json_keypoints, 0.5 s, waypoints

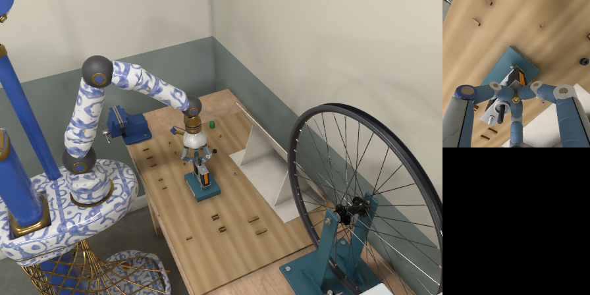R 462 -62 130, 0 0 -100, 99 17 0, 9, tips 0 -13 132, 11 5 133, -10 7 133. Base. Camera 127 -1099 1140, 29 69 -66, 90 -42 -4
{"arm": {"points": [462.1, -62.1, 250.3, 447.5, -64.7, 130.3, 476.1, -59.8, 130.3], "thumb": [0.0, -12.7, 131.8], "index": [11.1, 5.3, 132.6], "middle": [-10.4, 6.8, 132.5]}, "base": [0.0, 0.0, 0.000]}

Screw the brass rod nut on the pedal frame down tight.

{"arm": {"points": [462.9, -62.1, 249.5, 454.2, -77.7, 129.7, 469.6, -47.5, 129.4], "thumb": [0.0, -15.1, 131.8], "index": [12.7, 5.8, 132.6], "middle": [-12.1, 8.1, 132.5]}, "base": [0.0, 0.1, 0.000]}
